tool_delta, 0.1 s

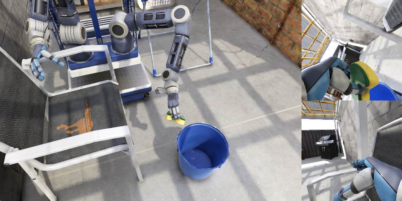R -383 525 599, 72 51 -47, -43 -20 -88, 81, tips 13 -10 103, 18 89 104, 3 90 105, -11 90 102. L 108 847 599, 21 81 -55, 12 54 83, 27, tips 13 -7 105, 18 -46 107, 3 -46 107, -10 -50 103. Camera 1278, -1 77 64, 100 1 0

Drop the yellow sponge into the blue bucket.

R500500500 L454499532501491487484t500486499i500505498m500505498r500501500
